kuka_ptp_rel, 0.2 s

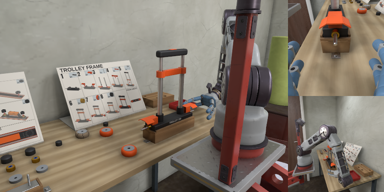R joints 55 57 104 33 90 -79, 608 -200 54, 0 96 -27, 100 0 0, 122, tips 19 -69 148, 18 69 148, -18 69 148, -18 -69 148. Torso joints 343. Base. Camera 14 660 426, 72 -63 -28, -66 -75 0

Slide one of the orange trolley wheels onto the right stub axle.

GRIP(126.1)
